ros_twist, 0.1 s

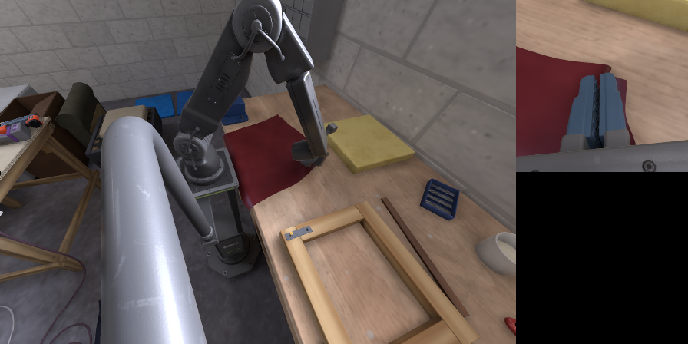R 413 -50 24, 68 37 -64, 48 -88 0, 3. Camera 45 -428 501, 21 60 -78, 95 -33 0

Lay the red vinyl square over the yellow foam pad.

twist: {linear: {x: 0.000, y: 0.000, z: 0.000}, angular: {x: 0.00, y: 0.00, z: 0.00}}
gripper: {position: 0.005}
